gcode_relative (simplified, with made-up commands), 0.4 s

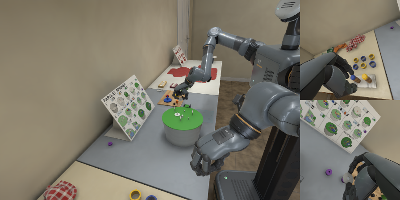R 522 -184 119, -8 -5 -100, 91 -41 -5, 13, tips 17 25 108, 26 65 109, 6 44 68, -13 41 61. L 475 519 289, -1 -1 -100, -97 -25 1, 23, tips 16 -27 124, 25 -67 125, 6 -67 125, -13 -40 66. Base. Camera 565 835 662, 15 -87 -47, -99 -13 -7

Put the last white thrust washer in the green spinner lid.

T1 G91 G1 X-4.1 Y84.5 Z37.1 A1.5 B-2.2 C13.1 S10.0
